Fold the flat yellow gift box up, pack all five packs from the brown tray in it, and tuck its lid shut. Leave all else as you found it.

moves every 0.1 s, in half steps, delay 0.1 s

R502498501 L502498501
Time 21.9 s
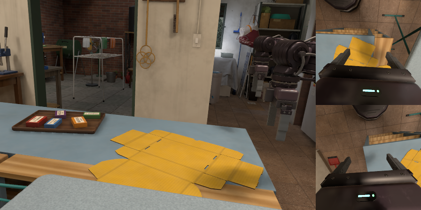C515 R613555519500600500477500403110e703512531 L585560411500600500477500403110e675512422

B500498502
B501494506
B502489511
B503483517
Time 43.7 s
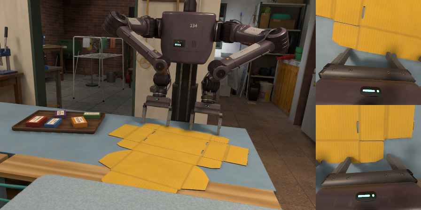C515 R501599523491594466404501530110e449487550 L556599507490594466404500528110e629495526

R483504544503488503500 L489502565501492498500e476512488
R486500537501490502500 L490502561501492498500e470510488
R488500532500494500500e476510517 L492502552501494498500
R492500523500496500500e474520520 L494502539
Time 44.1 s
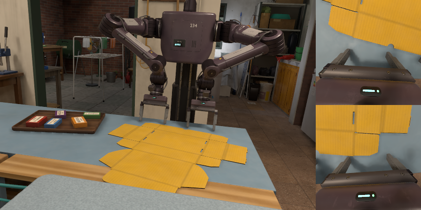C515 R498599532492594466402500522110e443488553 L554599518493594466402500521110e624497525

R494498516e480518516 L495502526502500499500
R498492507500498500500 L498496515502500499500
R498484501500498500460 L499486504501500498460
R492474488504500499460 L500474485504502499460
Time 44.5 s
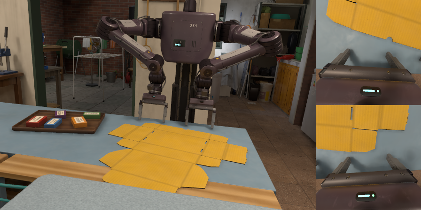C515 R497598534493594466402500520110e438491557 L554598523494594466402501519110e622499524

R485470475506500498460 L504468470506502500460
R474470453510500497500 L510470447510500499500
R464472438513500494460 L511472428515500500500
R457476427515500494500 L512474418516500500460
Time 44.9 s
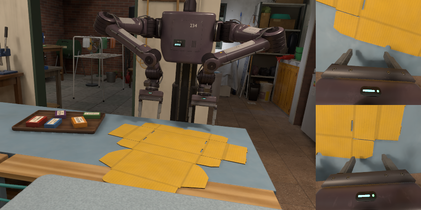C515 R493592526495596472402501520073e435486560 L555593514494596472402500520089e625494525

R456478425515500494500 L513478413516500500473
R458484425515500494500e509482493 L511486414517500501500
R460494426515500494500 L510494416517500501500e478492489
R465502427515498494500 L508500419515502500500e462494484
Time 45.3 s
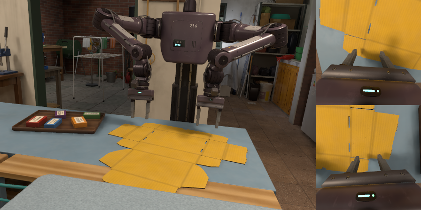C515 R483589510500599483402503520055e433482562 L557589495494599485402497520065e627490525

R465508427515500494500 L508506419515502500500e451500481
R466510431515500494500 L507510423515500500500
R469508436513500494500 L505508430513500501500
R476506453508500498500 L504506449510500499500
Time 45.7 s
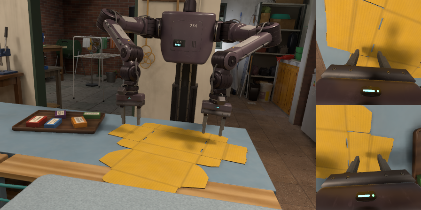C515 R475591493505600495402506520055e440483556 L558591477494600497402494520055e618490521

R486502471504500499500 L503502468506498500500
R493500490 L503498487
R498498499500500500500 L504498499
hold
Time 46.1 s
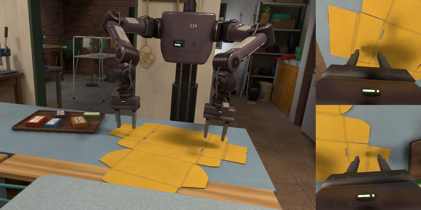C515 R472591487507600499402507520055e446485552 L559591470493600502402493519055e610491520

hold
hold
hold
R499498504
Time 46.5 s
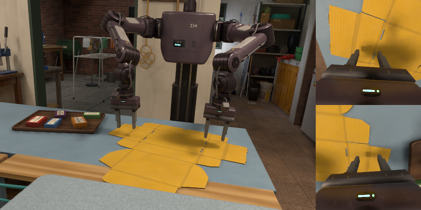C515 R472591487507600499402507520055e446485551 L559591470493600501402493519055e610491520

L499498504
hold
R501498502 L501498504
hold
hold
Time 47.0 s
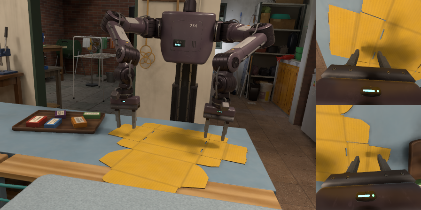C515 R472591487507600499402507520055e446485552 L559591470493600501402493519055e610491520

R501498496496502499500 L499498488494504502500
R503498489492506500500 L496498472487508506500
R503498482488510501500 L493498454479510508500
R504498476486512502500 L492498442476512511500
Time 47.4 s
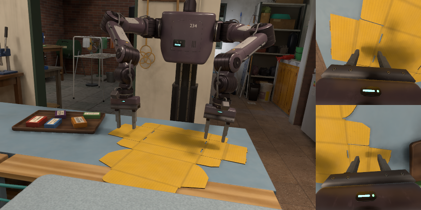C515 R472591485506600494403507523055e446486552 L558591466491599495403492524055e610491520

R504498472484512500500 L490496436472512512500
R504498472482512501500 L490496434472514512500
R503500472482512501500 L488496437472514512500
R503502474484510500500 L490498441472512512500
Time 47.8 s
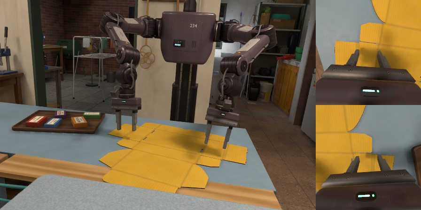C515 R473591479504598481405510531055e444487553 L555591451480595477407489535055e612493520

R503510481488508501500 L493508454477510508500
R503520489492506500500 L496520472487506506500
R501528496 L497528488493502504500
R500528500 L498528499
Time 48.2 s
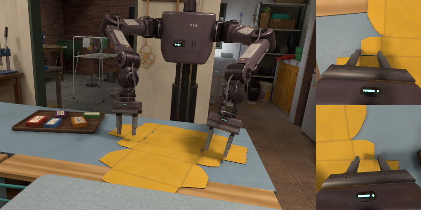C515 R474595475502596474407512535055e444490553 L554594442473590466410489542055e612496521

R501520502 L499518504
R499510504 L501508504
R500502506 L502502508
R501500512 L504500513502500499500
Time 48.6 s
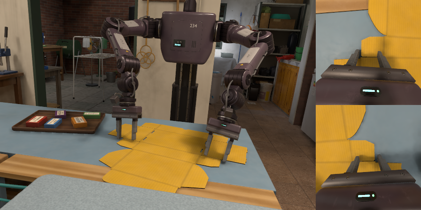C515 R474599474502596473407512535055e445492552 L554598442473590465410489542055e611499521

R503500520502498499500 L507498523503498497500
R503500526504496499500 L507500533507496496500
R504500528506494498500 L508500542512494497500
R501500527508494498500 L508500550515492496500
